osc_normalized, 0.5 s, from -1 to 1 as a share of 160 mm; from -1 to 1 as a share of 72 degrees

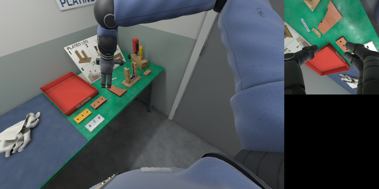R 661 103 186, 24 26 -94, -97 6 -23, 71, tips 0 -47 176, 15 46 178, -15 46 178. Base. Camera 133 -18 620, 64 -12 -76, -18 -98 0

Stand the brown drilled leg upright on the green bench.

[0.167, -0.281, -0.380, -0.103, 0.219, -0.512, 0.05, 0.000, 0.000, 0.000, 0.000, 0.000, 0.000, 0.000, 0.000, 0.000, 0.000, 0.000, 0.000]
